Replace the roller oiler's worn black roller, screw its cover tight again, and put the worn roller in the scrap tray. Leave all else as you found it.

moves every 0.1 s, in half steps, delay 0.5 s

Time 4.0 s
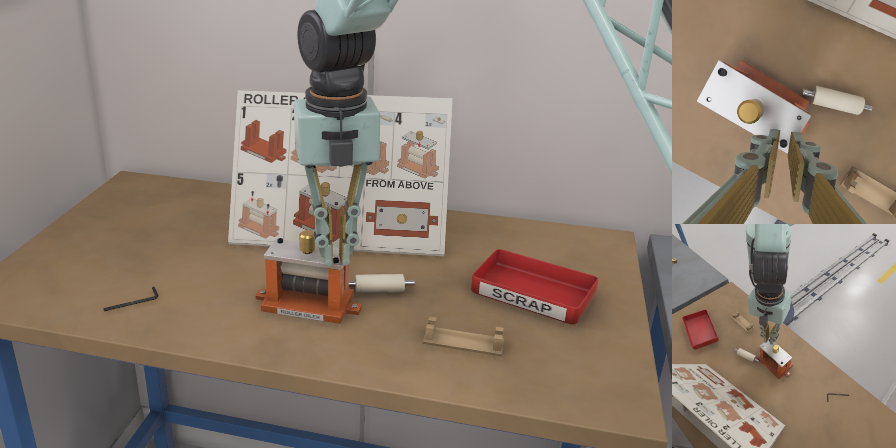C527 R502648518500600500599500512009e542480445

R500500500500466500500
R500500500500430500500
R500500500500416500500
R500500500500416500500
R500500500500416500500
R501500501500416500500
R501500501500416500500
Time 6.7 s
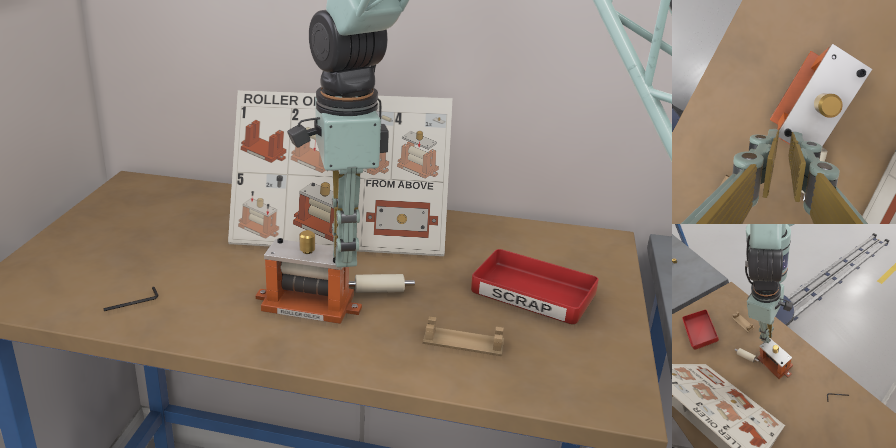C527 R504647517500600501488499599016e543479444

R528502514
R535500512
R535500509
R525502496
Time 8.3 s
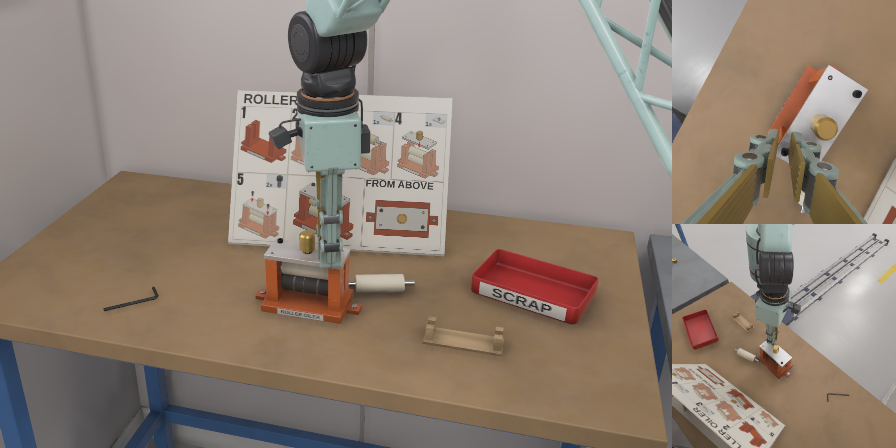C527 R498648518501600500488500599015e540481444

R510500482
R489500479
R474500487
R464500489
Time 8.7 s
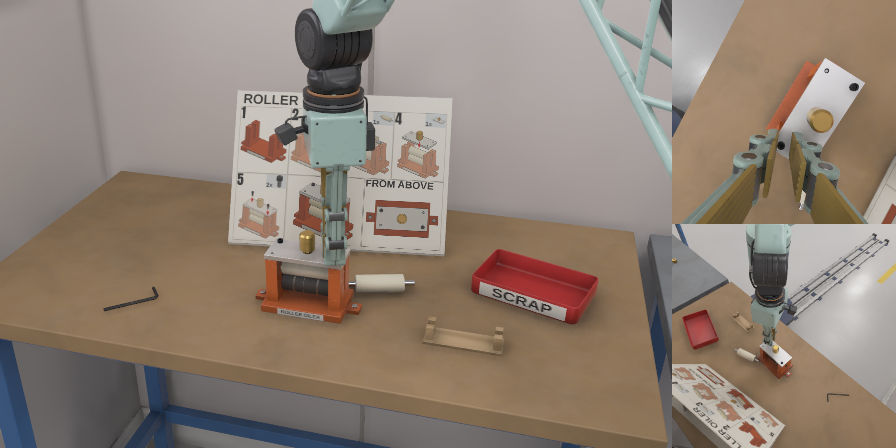C527 R503648519500600499488501599016e544480446

R464500492
R475502504
R490502518
R511502521
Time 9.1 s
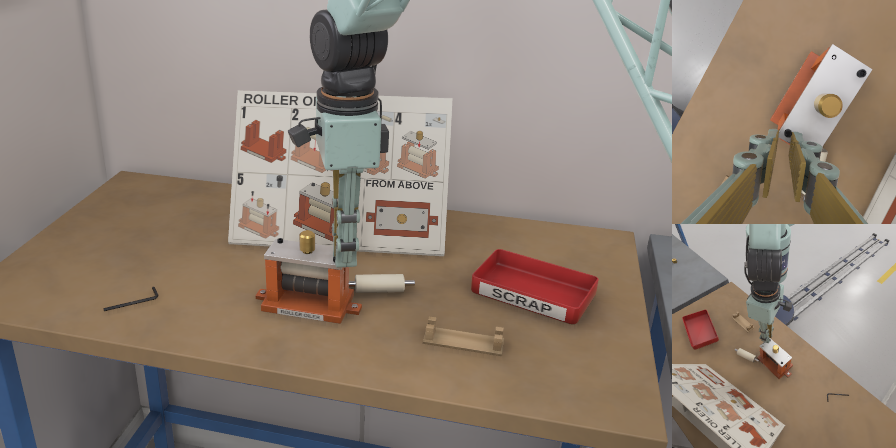C527 R505648517500600501488499599016e544479444

R528500514
R538500512
R535500509
R524500494
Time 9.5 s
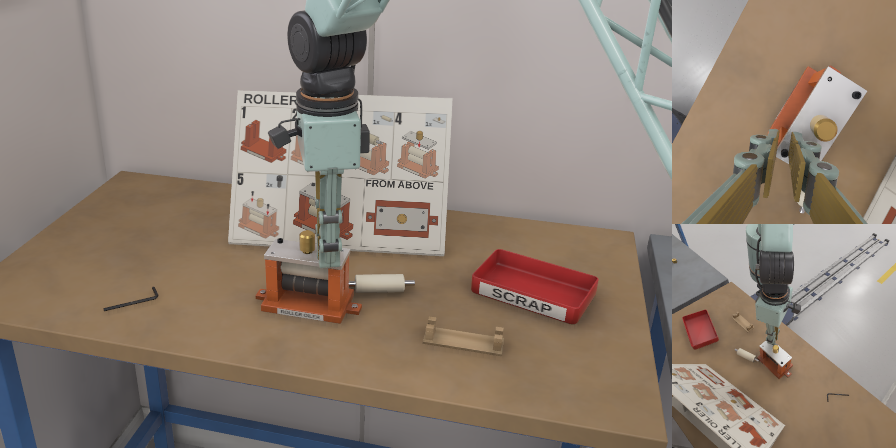C527 R498648518501600500488500599014e540481444

R510500482
R490500481
R472500489
R464500489
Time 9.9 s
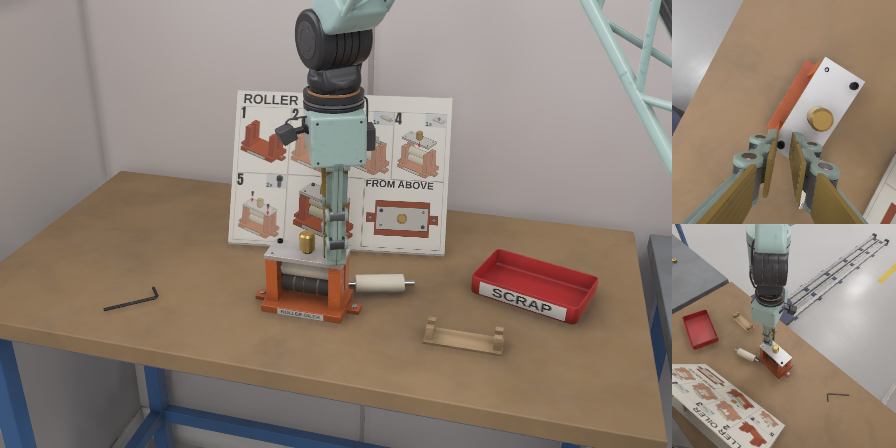C527 R504648519500600499488501599016e544480446

R464500492
R475500504
R488500519
R510500522
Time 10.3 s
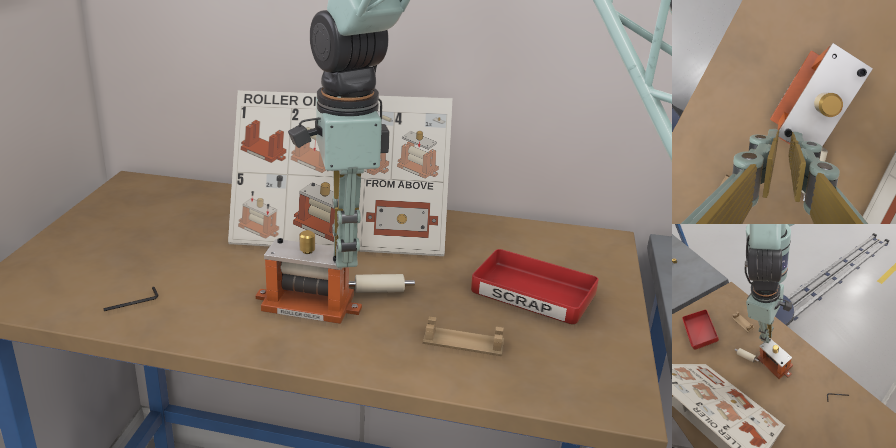C527 R504648517500600501488499599016e544479444

R528502514
R536500511
R535500509
R525500496
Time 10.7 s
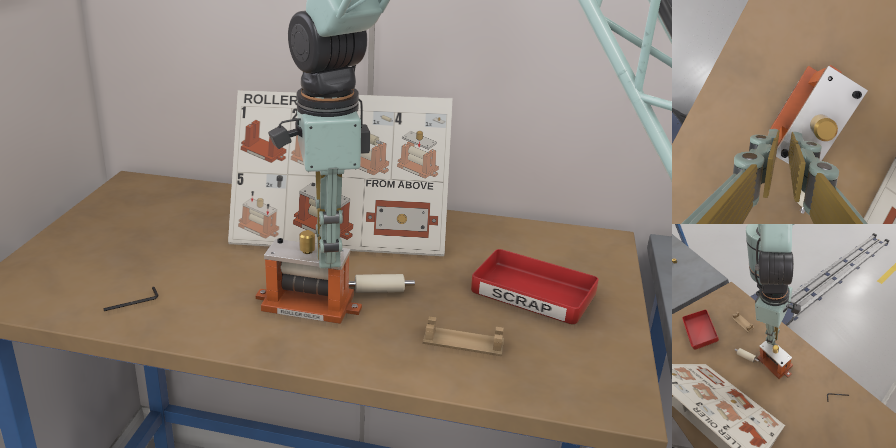C527 R498648518501600500488500599015e540481444

R510500482
R489500479
R472498489
R465500491
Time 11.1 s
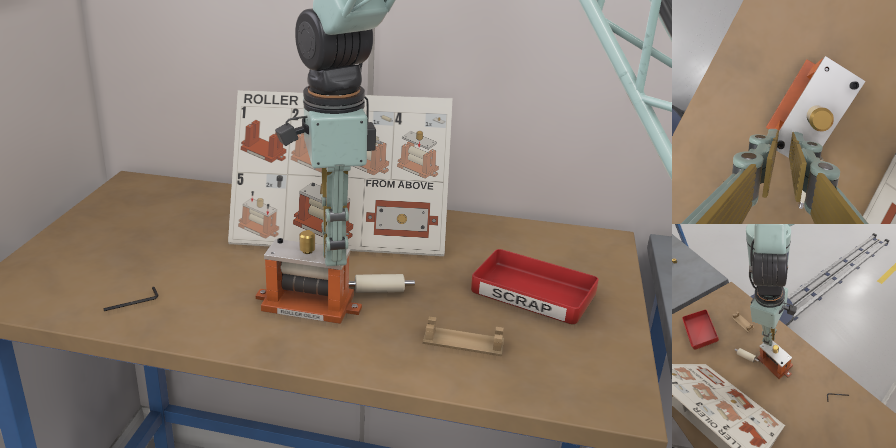C527 R504648519500600499488501599016e544480446

R466500494
R476500506
R491502519
R513502522
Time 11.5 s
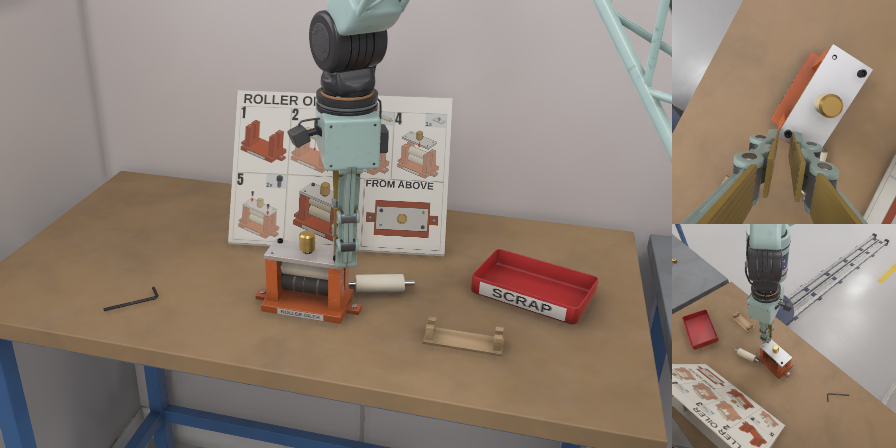C527 R504648517500600501488499599016e543479444

R529502512
R535500512
R532500509
R521500503
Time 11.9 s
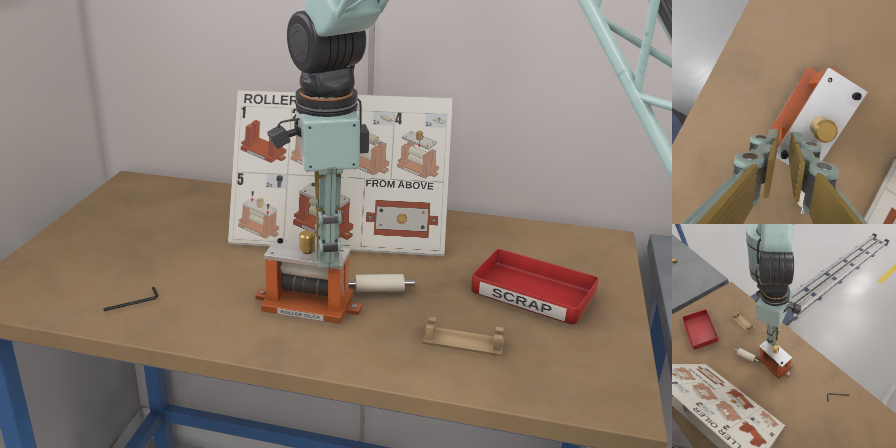C527 R498648518501600500488500599015e540481444

R507500495
R485500492
R474500493
R480500496
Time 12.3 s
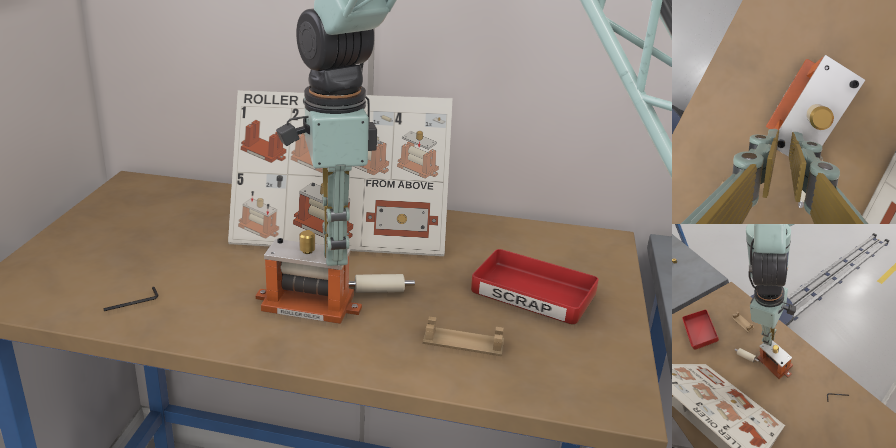C527 R504648519500600499488501599016e544480446

hold
hold
hold
R493476505500506500500
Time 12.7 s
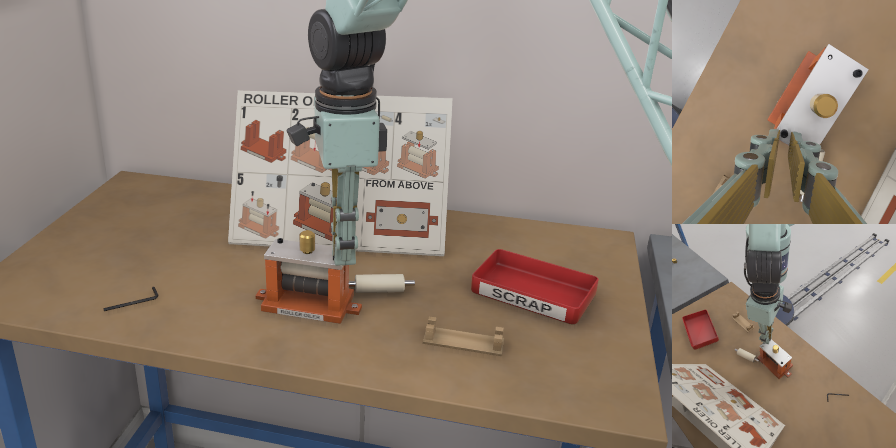C527 R504648518500600500488500599014e543480445

R484450512500516500503
R459436531500538500503
R436446548500560500500
R414482560500572500500
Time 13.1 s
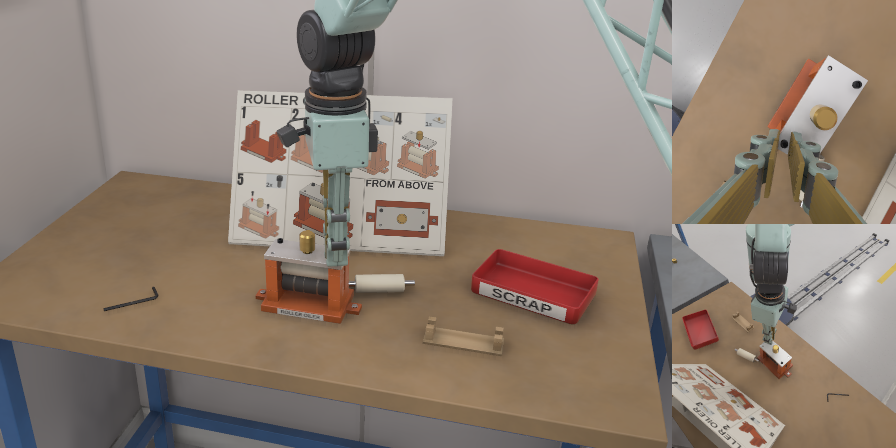C527 R502648518500600500488500599014e542480444

R413516562500572500500
R431546551499560501500
R455554532501542501500
R481548515503522503500
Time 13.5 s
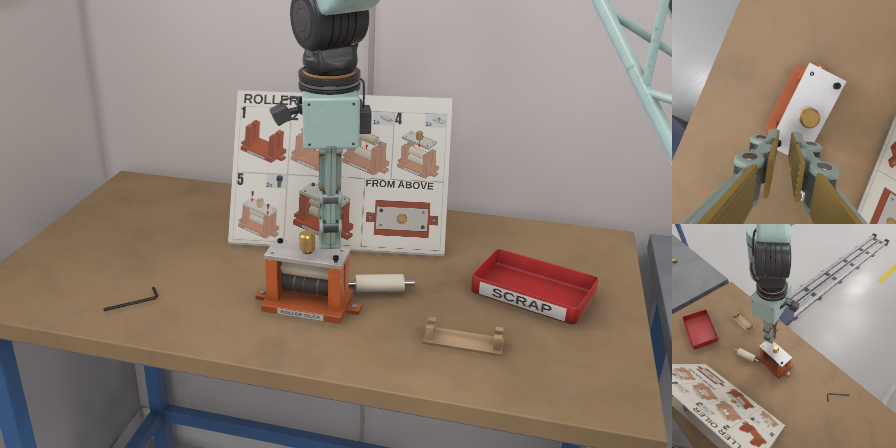C527 R494636524500600500514500599017e541479443

R492540506504508504483
R500522500
R500506500
R500502500
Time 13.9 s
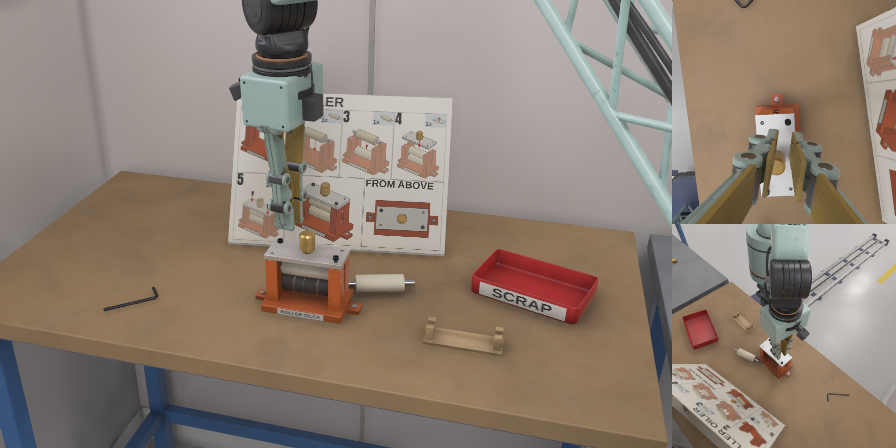C527 R480642534502600498555500584017e531493452

R500502500500500500500
hold
hold
R500502500500464500500
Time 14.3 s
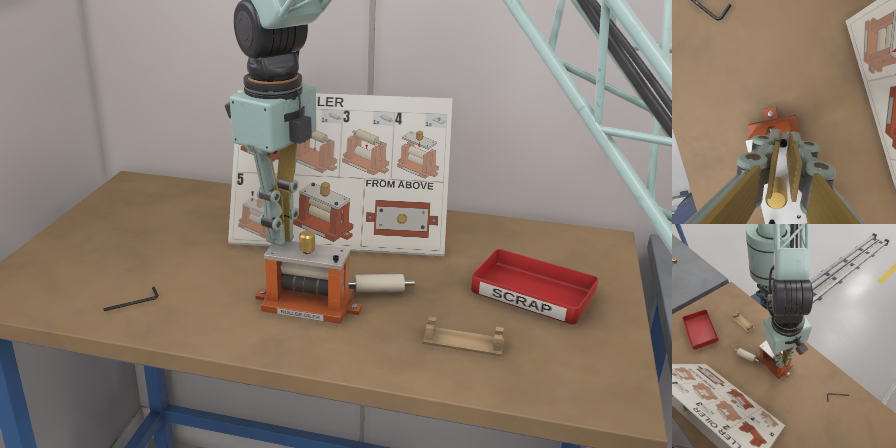C527 R479648534500600500558500582009e530495453

R500502500500430500500
R500502500500416500500
R500502500500416500500
R500502500500416500500
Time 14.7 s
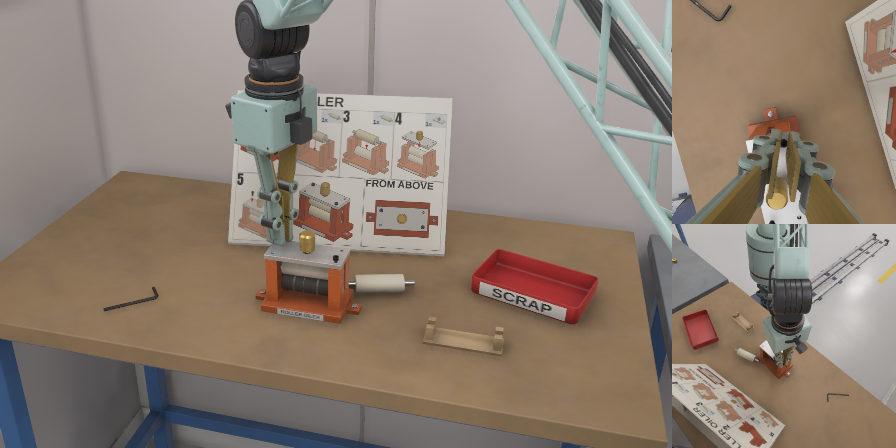C527 R479648534500600500558500582008e530495453

R501502501500416500500
R501502501500414500500
R500502500500414500500
R500502500501416499500
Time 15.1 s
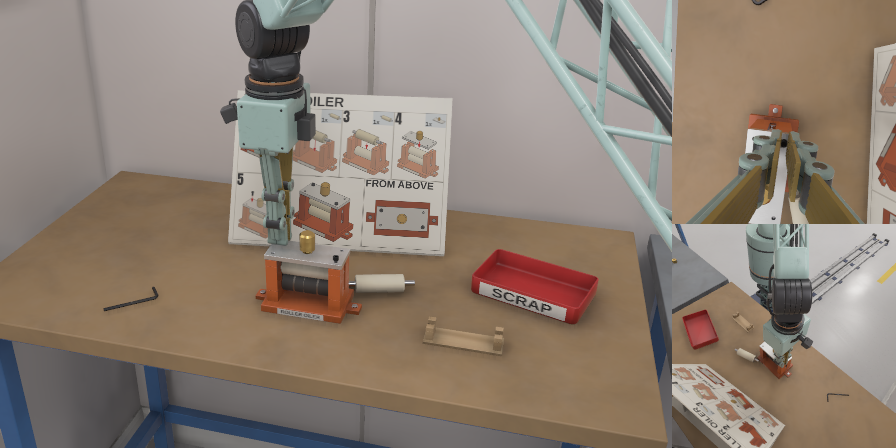C527 R479648534500600500505500600008e530495453

R500502500501422499510
R501502501500450500506
hold
R499500501500498500500
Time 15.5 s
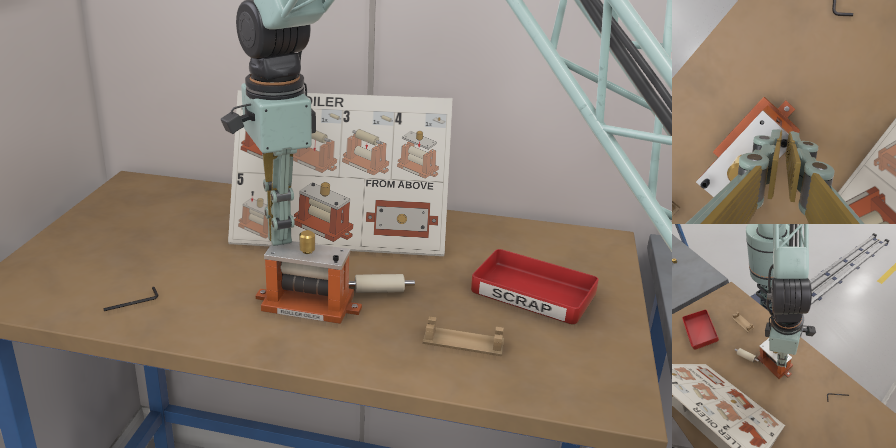C527 R479648534500600500445500584008e530495453

R497498500500500500500
R500500500
hold
R500500500
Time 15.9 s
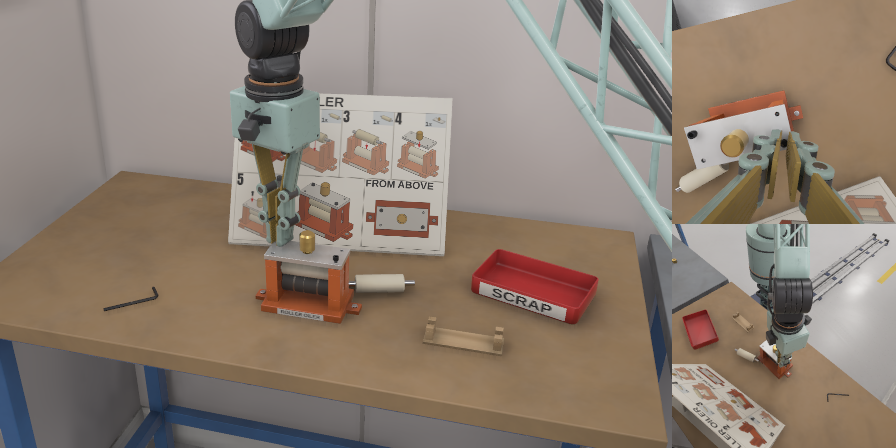C527 R479648534500600500418500558017e530495453

hold
R501500501
R509500511
R515500519
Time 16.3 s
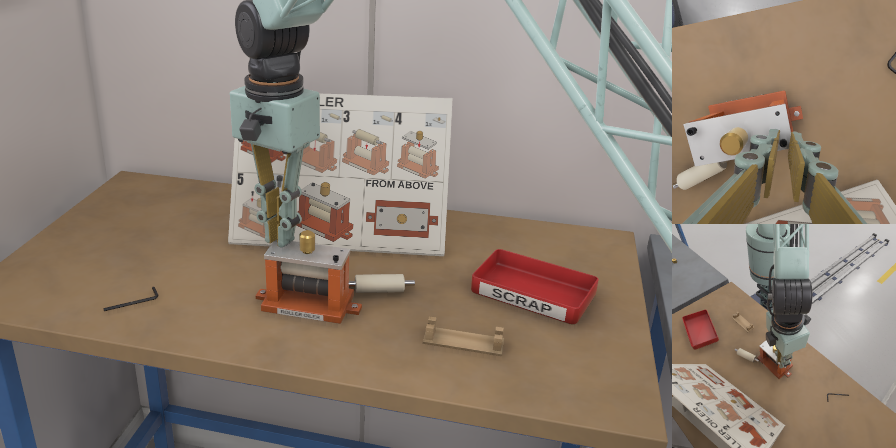C527 R479648534500600500418500558014e530495453

R516500512
R511502496
R499500480
R488502471
R484502464
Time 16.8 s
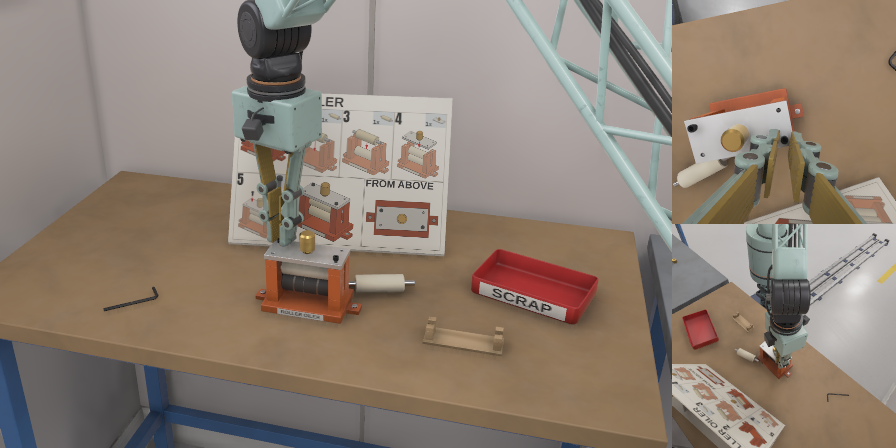C527 R480648536500600500418500558014e531495454

R481502467
R479502484
R479502503
R490504520
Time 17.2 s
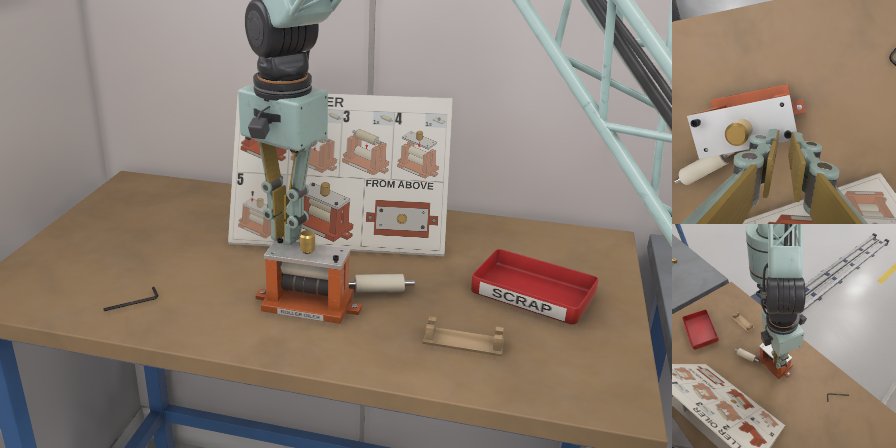C527 R480647534499600501419499558017e531493452

R507502528
R516502536
R518502534
R518502516
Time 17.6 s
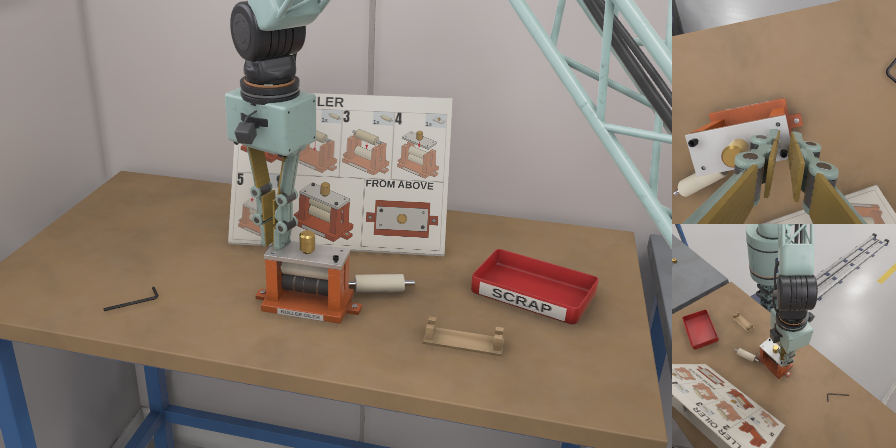C527 R476648532501600500419501558016e528494451

R520502496
R509500478
R491500471
R484500464
